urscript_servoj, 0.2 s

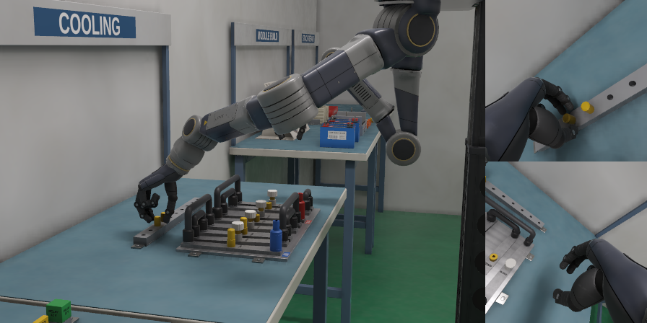R joints 0 5 -4 132 -2 -100 3, 393 -180 197, 0 0 -100, 100 0 0, 34, tips 15 23 125, 24 71 125, 6 72 125, -10 40 66, -21 39 59. L joints 37 62 -97 64 38 -43 49, 632 200 41, 1 0 -100, -100 0 -1, 24, tips 15 -27 124, 24 -66 125, 6 -67 125, -10 -40 66, -21 -39 59. Torso joints 671. Base. Camera 37 1579 440, 27 -95 -18, -96 -27 0
servoj([0.0022, 0.0901, -0.0774, 2.3019, -0.0408, -1.7410, 0.0562]) # right
rq_move(165) # right
set_thumb([0.015, 0.023, 0.125]) # right
set_index([0.024, 0.071, 0.125]) # right
set_middle([0.006, 0.072, 0.125]) # right
set_ring([-0.010, 0.040, 0.066]) # right
set_little([-0.021, 0.039, 0.059]) # right
servoj([0.6376, 1.0847, -1.6996, 1.1138, 0.6641, -0.7535, 0.8587]) # left
rq_move(192) # left
set_thumb([0.015, -0.027, 0.124]) # left
set_index([0.024, -0.066, 0.125]) # left
set_middle([0.006, -0.067, 0.125]) # left
set_ring([-0.010, -0.040, 0.066]) # left
set_little([-0.021, -0.039, 0.059]) # left
set_torso([0.671])
set_base([0.000, 0.000, 0.0000])

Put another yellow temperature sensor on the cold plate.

rq_move(166) # right
set_index([0.024, 0.072, 0.125]) # right
set_middle([0.006, 0.071, 0.125]) # right
rq_move(215) # left
set_thumb([0.015, -0.032, 0.124]) # left
set_index([0.024, -0.062, 0.125]) # left
set_middle([0.006, -0.063, 0.125]) # left
set_ring([-0.010, -0.040, 0.065]) # left
set_base([0.000, 0.000, -0.0002])
